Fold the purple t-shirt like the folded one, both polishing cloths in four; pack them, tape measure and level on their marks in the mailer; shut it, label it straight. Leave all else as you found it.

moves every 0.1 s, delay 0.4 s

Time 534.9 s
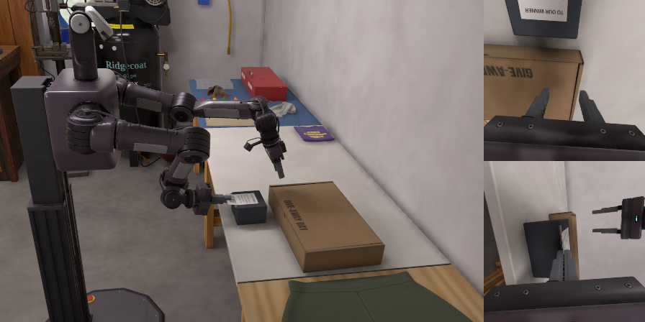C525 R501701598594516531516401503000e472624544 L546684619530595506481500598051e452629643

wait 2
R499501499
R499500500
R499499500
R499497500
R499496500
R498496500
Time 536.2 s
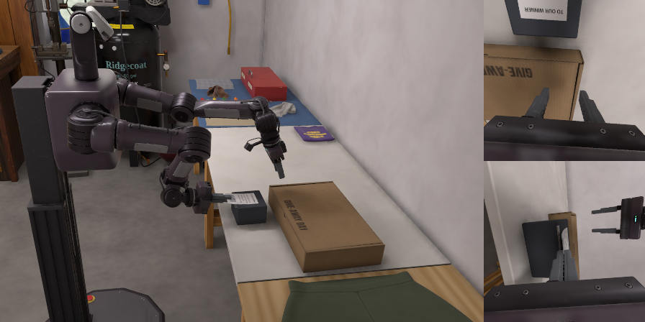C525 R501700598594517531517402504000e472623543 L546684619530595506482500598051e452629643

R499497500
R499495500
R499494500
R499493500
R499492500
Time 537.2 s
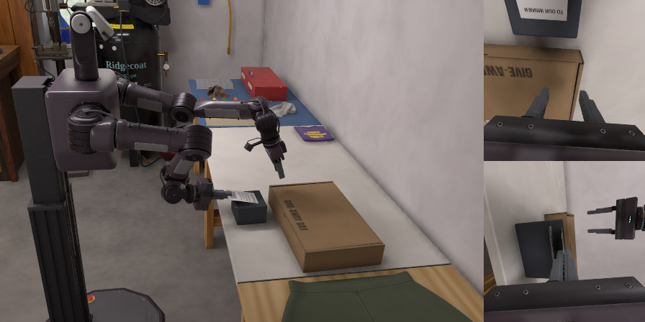C525 R501696598594517531517402504000e473620541 L546684619530595506482500598051e452629643

R501492501
R501491501
R501490500
R500491500
R500493501
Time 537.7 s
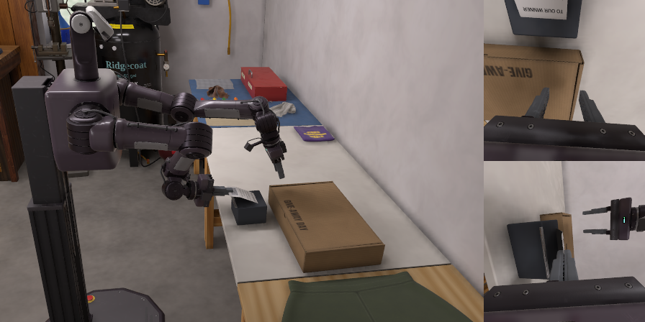C525 R502692598593517531517402504000e473617540 L546684619530595506482500598051e452629643

R499496501
hold
hold
R500496499
R502492499
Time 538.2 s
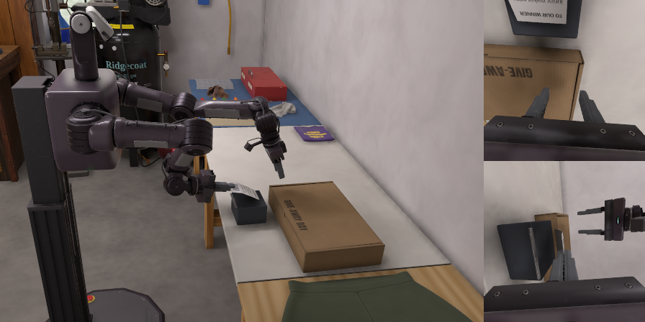C525 R503688598594517531517402504000e474615538 L546684619530595506482500598051e452629643

R504487499
R505485499
R504487499
R502491500
R500495500
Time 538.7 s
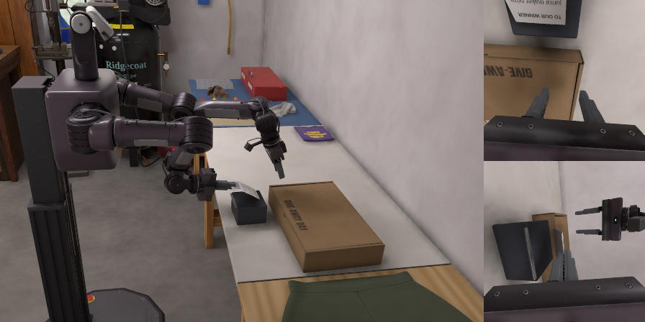C525 R505685598593517531517402504000e474611538 L546684619530595506482500598051e452629643

hold
hold
B502499500
B506497500
B513494500
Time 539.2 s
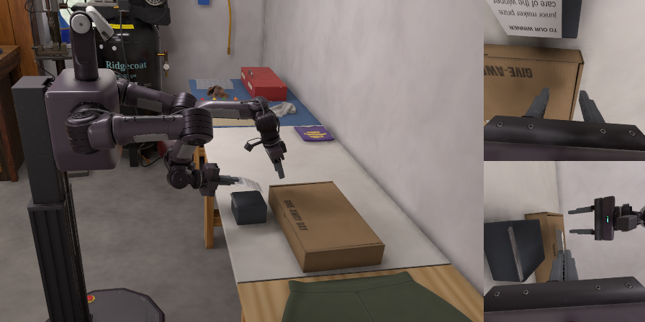C525 R507681598593517531517402504000e474607538 L546684619530595506482500598051e452629643

B520491500
R501500499 B527487500
B532485500
B537483500
B540481500
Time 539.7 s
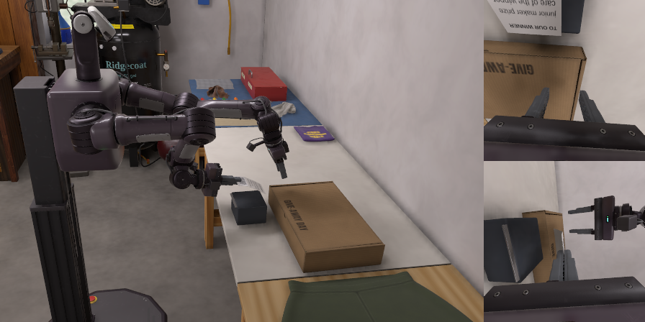C525 R512681596594517531517401504000e479606537 L551683618531595506482500598051e458629641

B542480500
B544480500
B545479500
B544479500
B542480500
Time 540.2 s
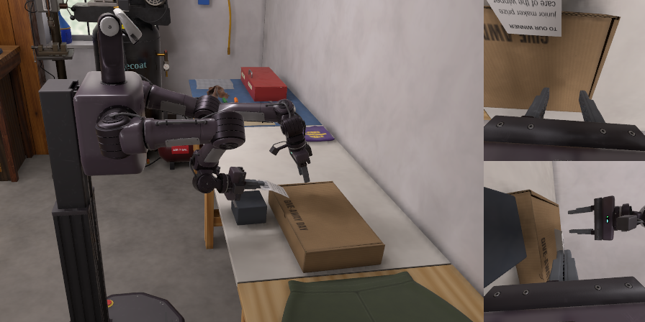C525 R532681591593517531517402504000e496606532 L572684612530595506481500598051e475629637

B540481500
B536483500
B531486500
B526488500
B521491501
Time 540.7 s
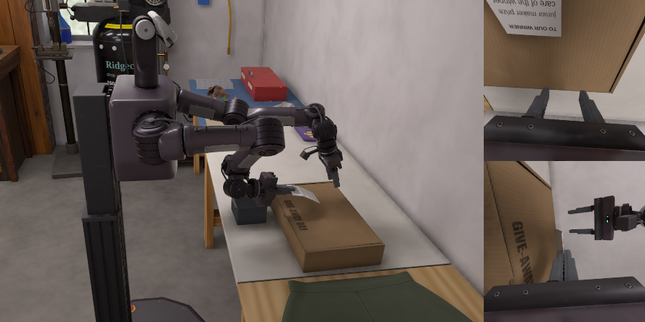C525 R560681583593517531517402504000e527607523 L600684604530595506482500598051e506629628

B514494501
B506497500
hold
hold
hold
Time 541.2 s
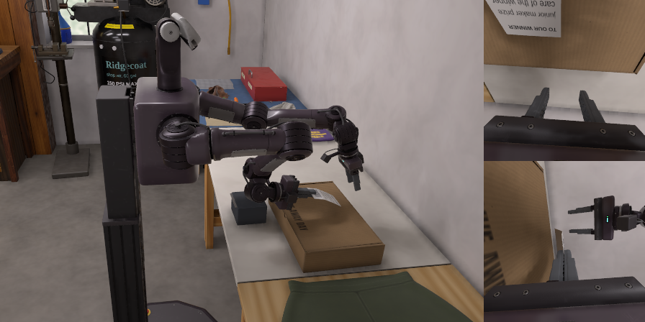C525 R575681580593517531517402504000e541607519 L614684601530595506481500598051e520629625

hold
hold
hold
hold
hold
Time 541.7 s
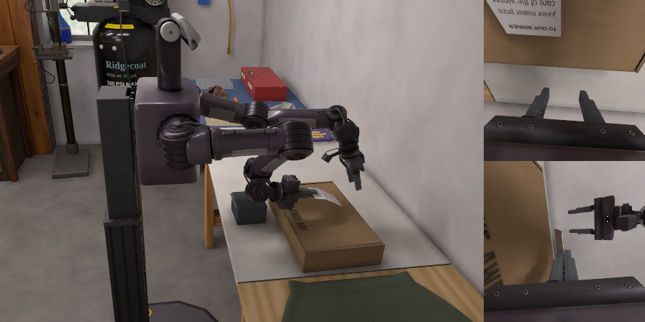C525 R574681580593517531517402504000e541607520 L614684601530595506481500598051e520629625

hold
hold
R499502500499500502500 L496499499500500501500
R499505500499500505500 L495500497499500503500
R498507501499501506500 L492500494499499503500
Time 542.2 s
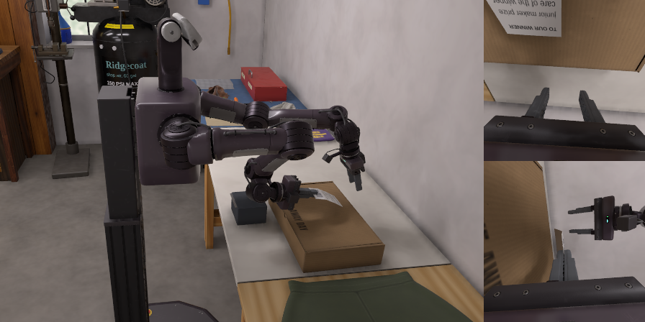C525 R575681580593517531517402504000e542607520 L614684601530595506481500598051e520629625

R498509500498501506500 L490500491499499503497
R499510499498500506500 L488501488499500503500
R498509500498500506500 L487501488499500503500
R497508500498501507500e490481520 L486502488499500503500
R496507499498500507500 L486502487499500504500
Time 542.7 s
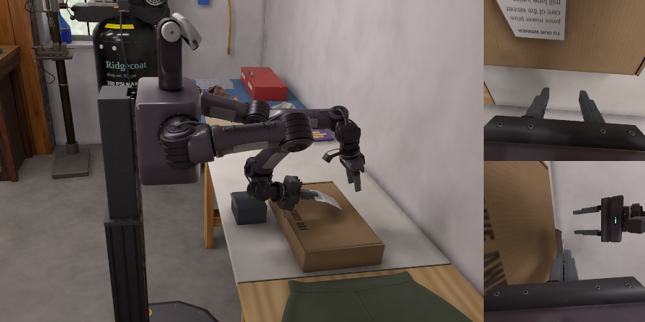C525 R575685580592526530525403505000e540601525 L612684599526596505481500598051e520627622

R495506499498500507500 L486502486499499504500
R494506499498500508500e494485503 L486502488499499503500
R494506499498500507500e497488497 L486503489499500503500
R495505499498500506500e498492497 L488503491500500503500
R496505499499500506500e499493496 L489503493500500503500
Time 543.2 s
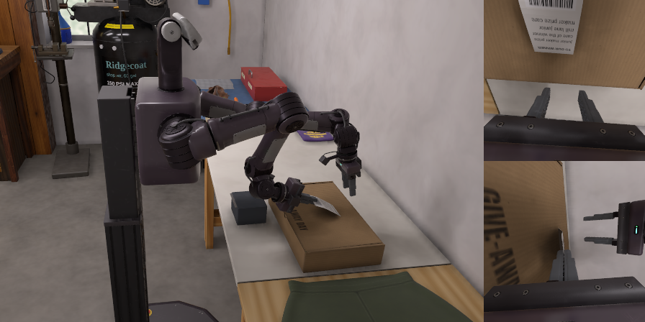C525 R575689579588538529537408508000e536591534 L606685592520598504480500598048e520627619

R496505500499500505500e500495495 L488504493499500503497
R496505500499500504500e501498494 L488506493499500502500
R497505500499500504500e502500494 L489508494499500502500
R498505500499500503500e502500494 L489508495499500502500
R498505500499500503500e503503493 L489509495500500502500
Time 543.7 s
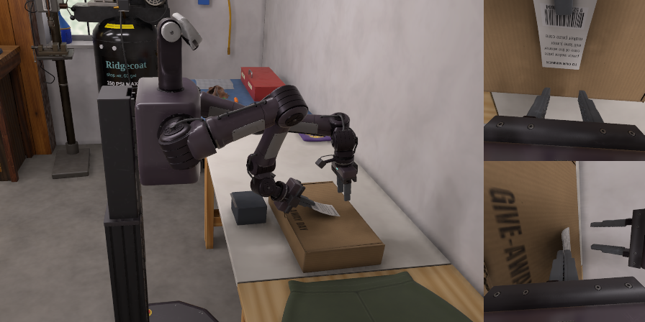C525 R573693579583549528548413510000e536587531 L600688587514599503480500598048e520628616

R497505500e503504493 L490508496500500502500
R498504500500500502500e503505494 L491507496499500502500
R498504500e503505494 L492505498499500503500
R498502500e503505494 L494503499
R498501500 L496500499500500501500
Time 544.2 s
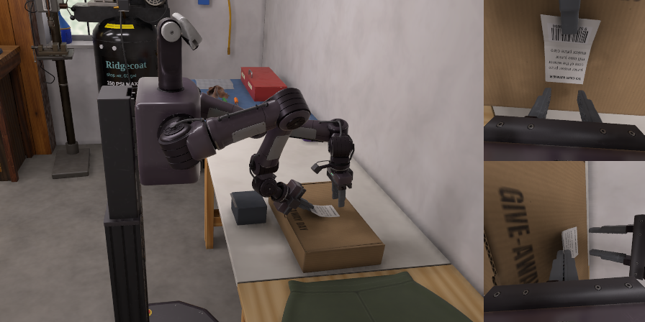C525 R572696579580554527553416511000e537588527 L595693584510599502480500598045e519631615

R498499500500500500500
hold
L498499501
hold
hold
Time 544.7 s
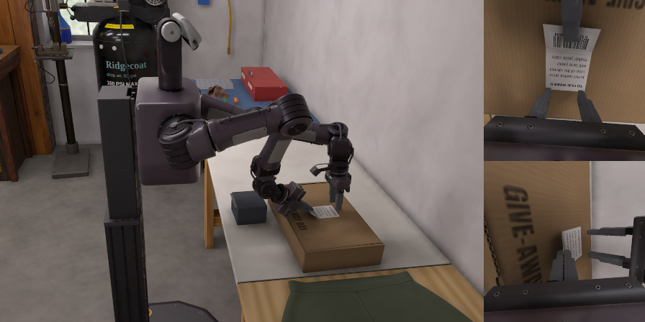C525 R572697579579555527554417511000e538590524 L593695583507600502480500598045e519631614

L497499500
L496502500500500501500
L495506500499500502500
L495509500
L495510500499500502500
R499499501 L496507500
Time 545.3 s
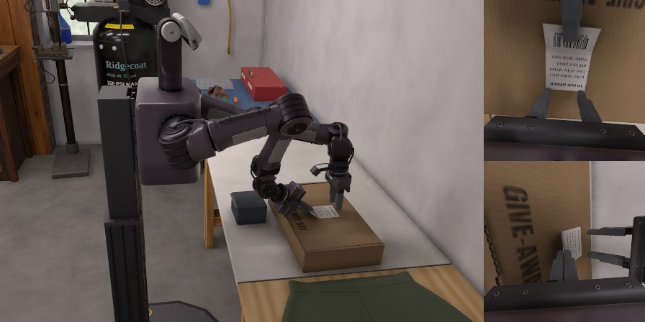C525 R572697579579555527554417511000e538590524 L593695583507600502480500598045e519630614

L497504500500500500500
L497503500
L497502500
hold
L498501501
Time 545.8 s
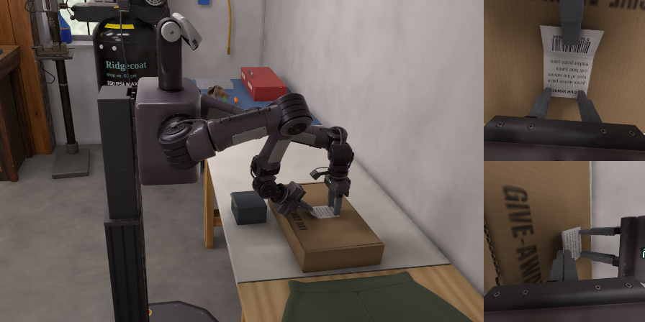C525 R572697579579555527554417511000e538590524 L592700583503600500480500598045e519631614

hold
hold
R499498501500500500510e501501496
R500497501500500500513e502502492
R501496501e502502491
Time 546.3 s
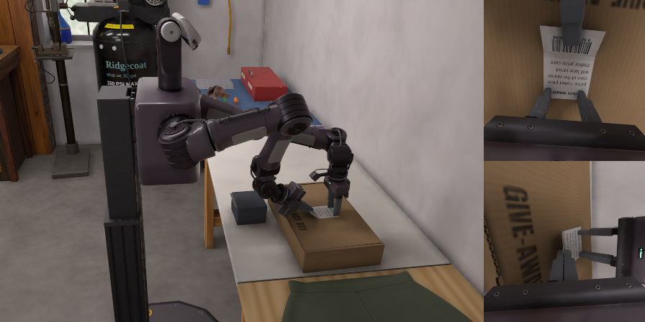C525 R572698579579555527555417511000e538590524 L592700583504600501480500598044e519631614

R501496501e502502493
R501497501
R499499500
R496499499e501503496
R493498498e502505491
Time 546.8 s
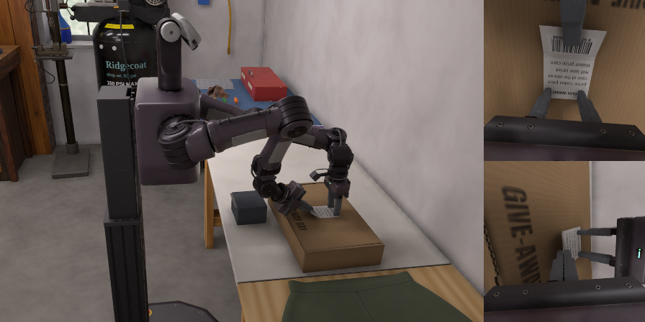C525 R572697579578556527555417512002e539591520 L592700583504600501480500598044e519631614

R490497497500500501500e503506489
R488496497e503507487
R486495496499500501500e504511485
R485494496499500501503
R484493495499500504500
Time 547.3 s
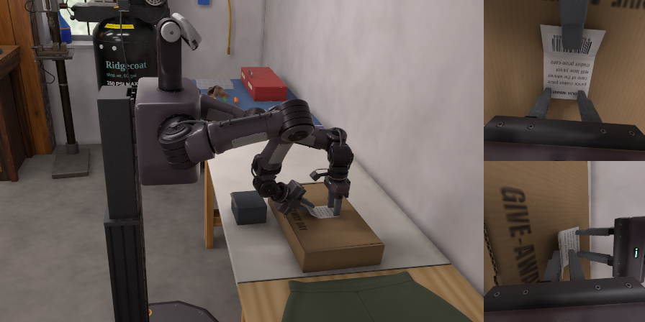C525 R571696578578556527555417511013e540593516 L592700583503600501480500598044e519631614

R481492494498500508504
R478489493498500509500
R477486493498500509500
R477484492497500509500
R477484492497501509505
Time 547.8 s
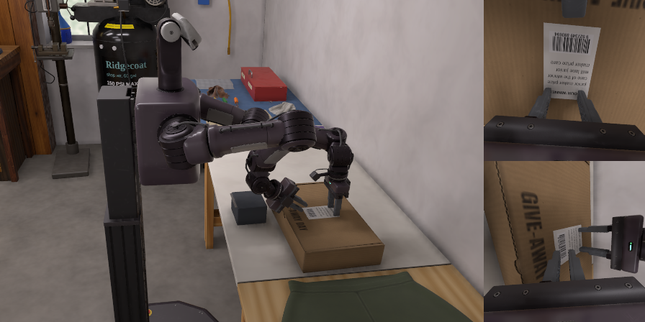C525 R563693576575560527560421512017e540596508 L592700583504600501480500598044e519631614

R478486493497501509500e496486493
R481487494497500509500
R485490496498500509500
R489495497498500509500
R494497499
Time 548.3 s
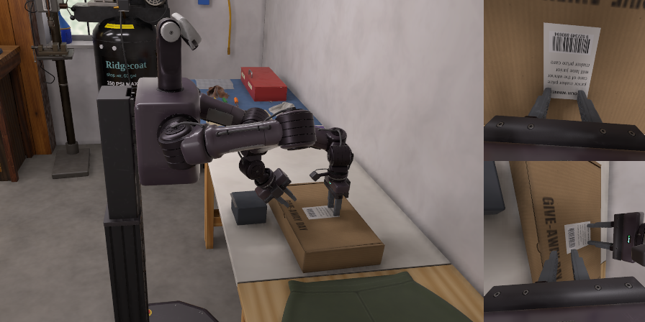C525 R550685572563574524573433515022e538590503 L592700583504600501480500598044e519631614

R498498501499500501503
R499500501
R499500501500500500500
hold
R499499500500500500503
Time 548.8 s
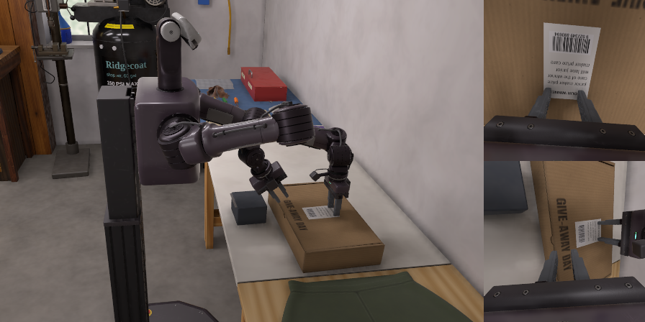C525 R545682570553582522581444517022e536587498 L592700583504600501480500598044e519631614

hold
hold
hold
hold
hold
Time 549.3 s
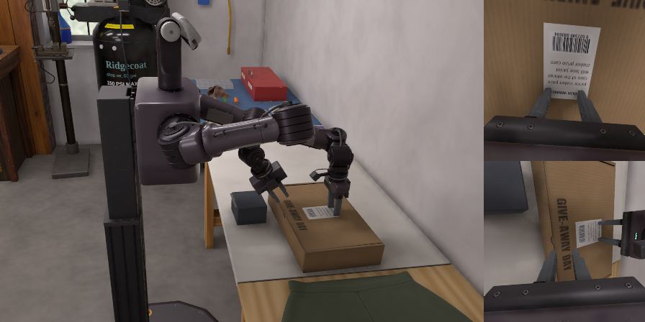C525 R545682570552582522581444517025e536587498 L592700583504600501480500598044e519631614

R499500501
hold
R499500501
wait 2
R497499497499500503508 L496497500500500501500
R495499493498500506518 L493493500500500502500e501496498
R492498489498500507500 L485493497499500505500e500501498
R489497485499500507522 L477497495498500507500e499503497
R488497481498500507500 L482503496498500505500e499503498
R488497480498500507500 L492506499499500503500e499503500
R492498488499500505500 L496505501
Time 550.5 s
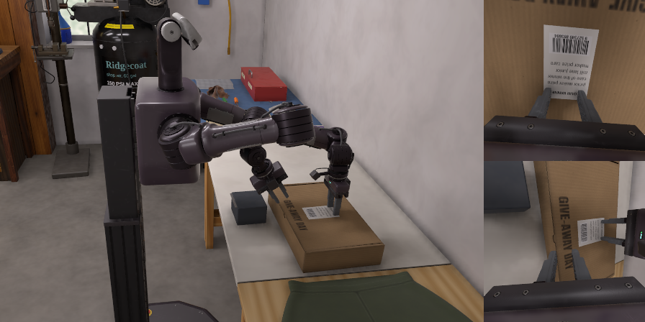C525 R544682568547586520584449518037e535587493 L591699583501600501480500598045e519631613

R496499497
hold
hold
R494498491499500503509 L496497501500500501500
R489497481498500506518 L494493501499499503500e502493500
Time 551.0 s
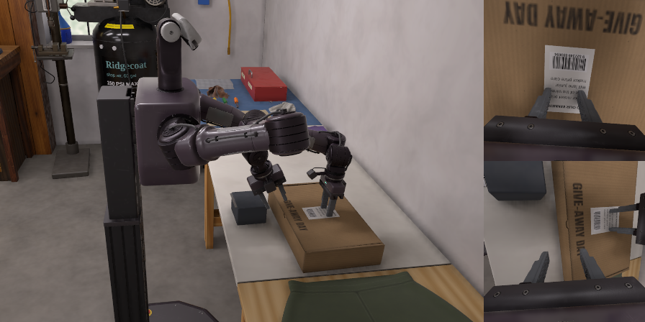C525 R539681560537591519589459519052e531587483 L586700581494600499480500598044e518633613

R488496479498500507500 L485493497498499507500e502492499
R489497483498500507528 L477496495498500510500e502491499
R491498488498500507500 L482502497498501508500e500499499
R493499492498500507500 L492506500499501504500e498507500
R496499497 L496505502499500502500
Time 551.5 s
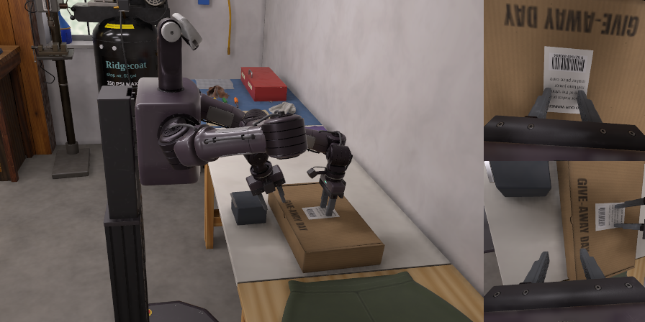C525 R536680555532593517592465519052e527588475 L585699581490599498479500598045e519631612

R498499500499500501500
L497501501
hold
hold
L497498501
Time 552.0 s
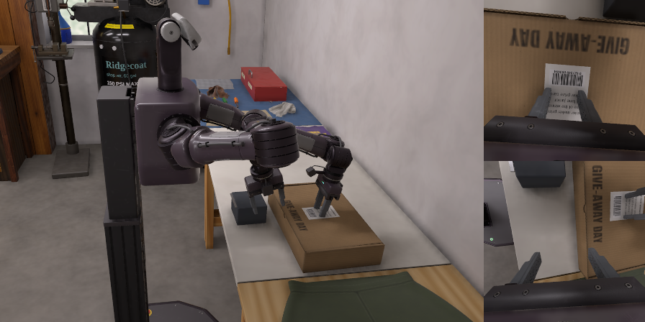C525 R532679550522596516595475520080e524588471 L579700580480598496480500598044e519631612

L496494501500500501500e501497500
L490493499499500505500e501497500
L481495497498500508500e500499501
L482500497498500508500e499503500
L490505498498500505500e497509499
L495506500499500502500e497511498
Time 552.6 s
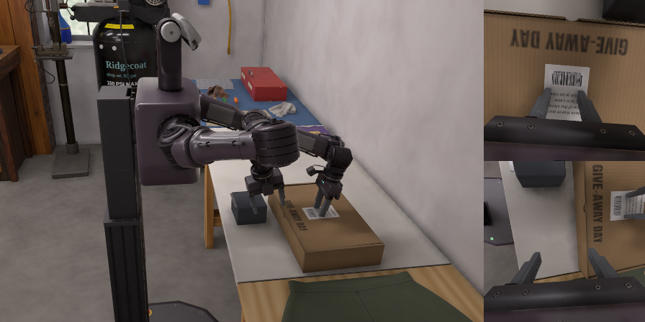C525 R532679550521596515595476520080e524588471 L579699580478597496480500598045e519630612

Le499506498
hold
hold
L496497501500500501500
L494493500499500502500
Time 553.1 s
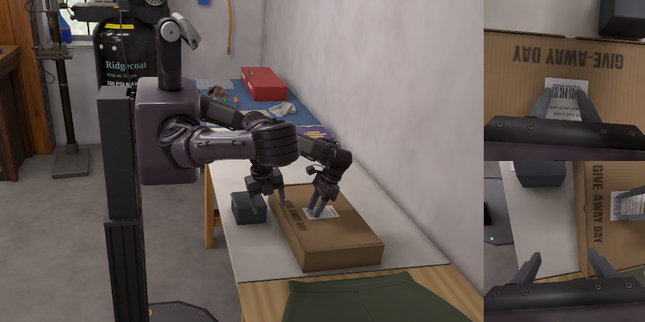C525 R532679550522596515595476520080e524588471 L574700579468595493480500598045e518632612

L487493499498500506500
L479497497498500509500e500501502
L483502498499500507500e497509499
L491506499499500503500
L496504500
hold
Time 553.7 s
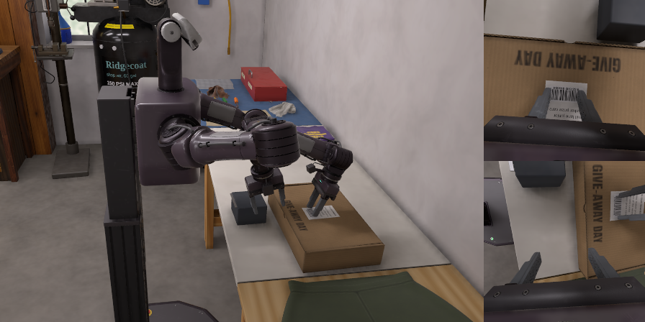C525 R532679550521596515595476520080e524588471 L570699578462592492480500598045e519630613

hold
hold
hold
hold
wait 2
L499497502500500498500
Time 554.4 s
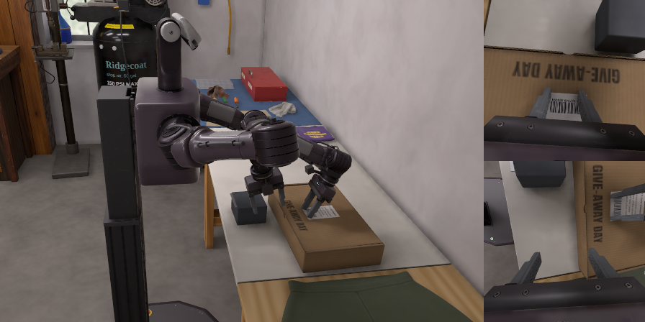C525 R532679550522596515595476520080e524588471 L567700578458590491480500598045e518632613

L502494503501500496503
L508493504502500491500
L511495504503500488500
L506497503502500492500e501496499
L500498502e502493502
Le501496502
L507499504501499495500
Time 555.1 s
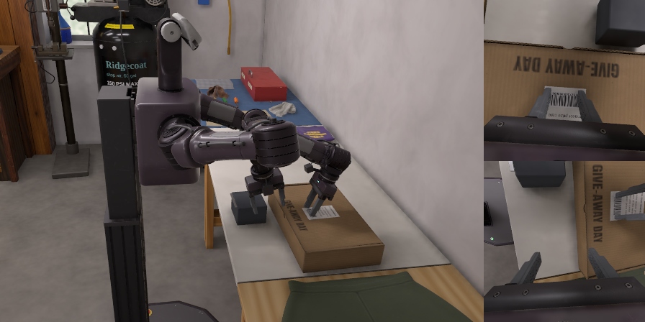C525 R532679550522596515595476520080e524588471 L571698579469595493480500598045e519631612

L519499506503499489504e497511495
L526498507504500486500
L529497508503501486503
L529497509503500486500
L528496509504500485505
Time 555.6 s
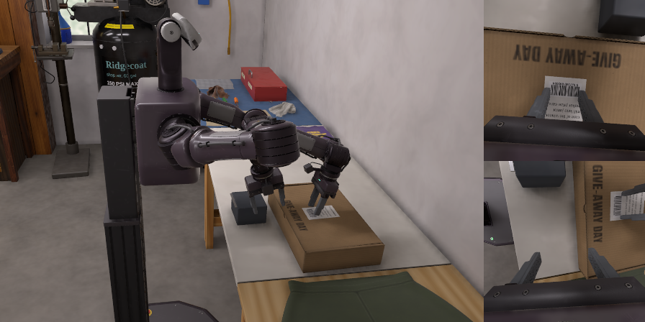C525 R532679550522596515595476520080e524588471 L577698580478598496479500598052e519630612

L527492511503500486500
L526487516503500488505
L525481522503500488500
L524478527503500488506
L518478530502500489500
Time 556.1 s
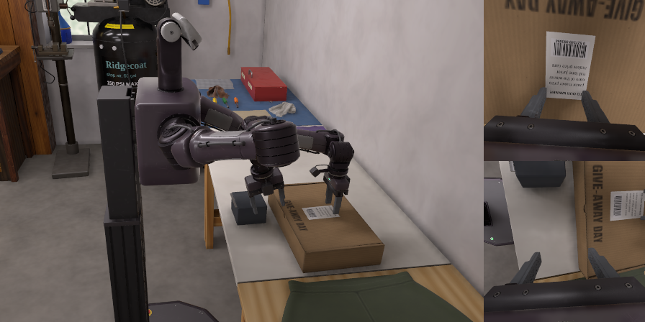C525 R532679550522596515595476520080e524588471 L594696584505600501479500598060e516638613

L510479530502500489505
L501482530502500493500
L493485532501500497505e494513509
L488487537e491519503
L484488542500500500505e489522498
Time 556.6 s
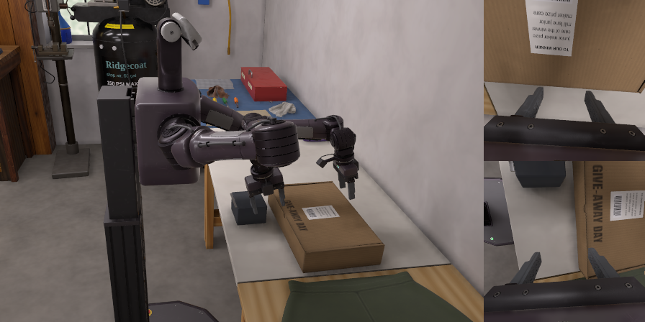C525 R532679550522596515595476520080e524588471 L607685597527596505479500598076e516640622

L483488545e489520495
L481489547500500500505e489518495
L481490547e490515499
L481491545501500500505e492512503
L483492541e493510507
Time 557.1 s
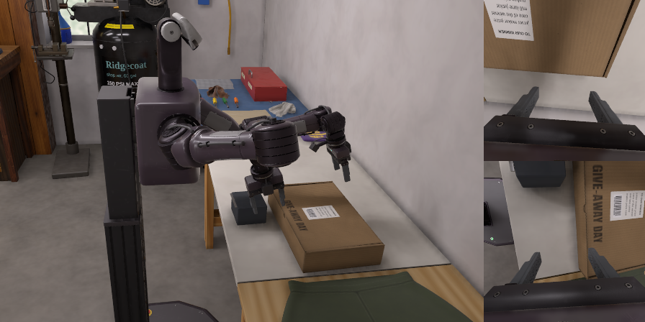C525 R532679550522596515595476520080e524588471 L602678619530595506480500598086e511651623

L486493535500500500505e495506509
L490495525e498503508
L493496517e499501507
L495497509
hold
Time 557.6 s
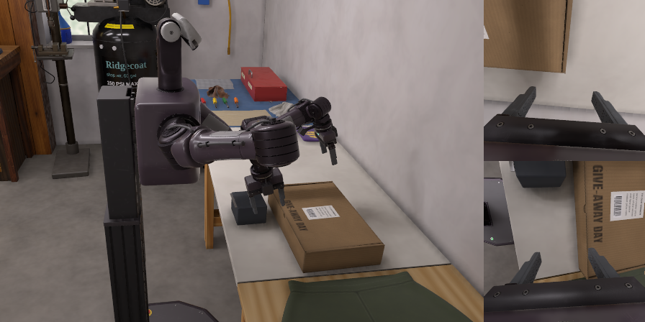C525 R532679550522596515595476520080e524588471 L595674643530595506480500598100e506658623

hold
hold
hold
L499500500
L500500499
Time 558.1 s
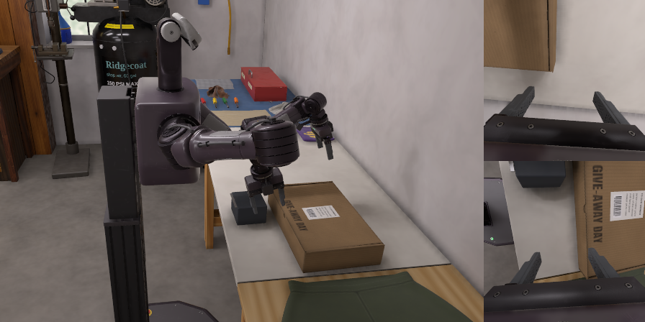C525 R532679550522596515595476520080e524588471 L593673647530595506480500598100e506658623

L500500499
hold
hold
hold
hold
hold
